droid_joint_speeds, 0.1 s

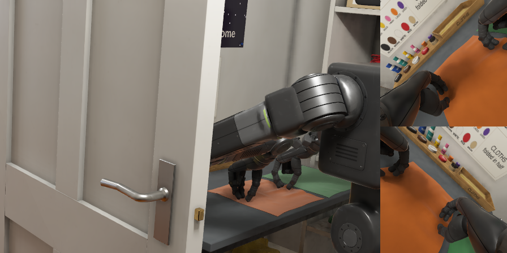R joints 30 43 -43 118 32 -73 33, 443 -167 15, 0 0 -100, 95 32 0, 14, tips 16 36 122, 23 65 124, 6 64 124, -10 40 63, -21 39 57. L joints 59 25 -85 116 22 -94 88, 408 27 15, 0 0 -100, -100 -4 0, 13, tips 16 -36 122, 23 -66 124, 6 -64 124, -10 -40 61, -21 -39 55. Torso joints 300. Base. Camera -794 1150 537, 78 -59 -20, -59 -81 8

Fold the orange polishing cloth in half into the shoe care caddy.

[0.00, -0.03, -0.02, -0.06, -0.02, 0.04, -0.02, 0.74, 0.000, 0.000, 0.000, 0.000, 0.000, 0.000, 0.000, 0.000, 0.000, 0.000, 0.000, 0.000, 0.000, 0.000, 0.000, 0.00, 0.02, 0.02, 0.02, 0.01, -0.01, -0.01, 0.74, 0.000, 0.000, 0.000, 0.000, 0.000, 0.000, 0.000, 0.000, 0.000, 0.000, 0.000, 0.000, -0.003, -0.014, -0.010, 0.001, 0.000, 0.000, 0.00]
